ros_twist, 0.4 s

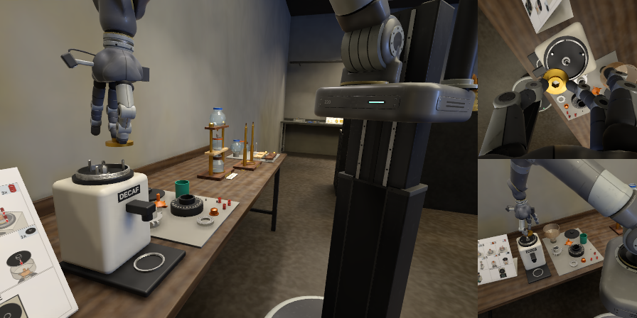R 635 -232 322, 7 0 -100, 11 -99 0, 32, tips 0 -29 176, 30 94 177, 0 27 178, -30 94 177. Base. Camera 712 381 388, -54 -81 -21, -84 55 3

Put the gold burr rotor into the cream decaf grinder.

twist: {linear: {x: 0.069, y: -0.058, z: -0.068}, angular: {x: 0.00, y: -0.01, z: 0.20}}
gripper: {position: 0.018}
thumb: {thumb_x: 0.000, thumb_y: 0.000, thumb_z: 0.000}
index: {index_x: 0.000, index_y: 0.000, index_z: 0.000}
middle: {middle_x: 0.000, middle_y: 0.000, middle_z: 0.000}
ring: {ring_x: 0.000, ring_y: 0.000, ring_z: 0.000}
cmd_vel: {linear: {x: 0.000, y: 0.000}, angular: {z: 0.000}}
